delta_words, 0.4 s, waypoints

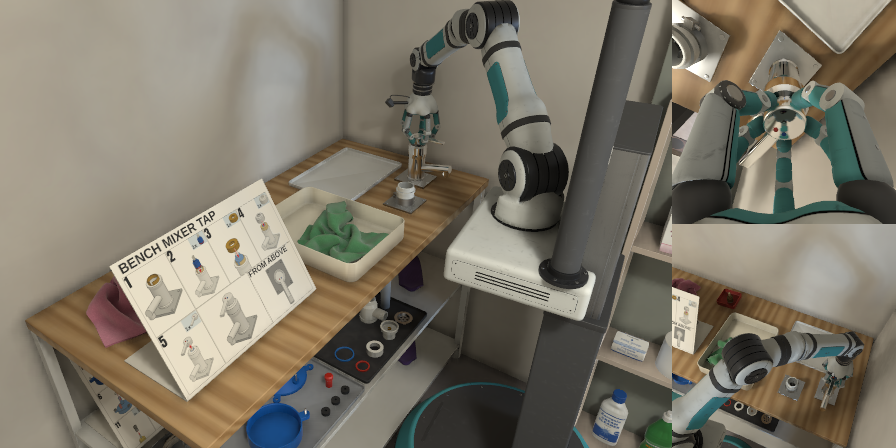R 259 721 1681, 0 100 1, 81 0 59, 36, tips 0 -26 145, 25 -8 146, 16 22 146, -15 21 145, -24 -8 146. Base. Camera 871, 0 53 85, 100 1 0

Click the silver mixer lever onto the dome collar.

R down 4 near 1 tipaway 0 close 6t500499500i499500500m500500500r500500501l500500500 B500500500
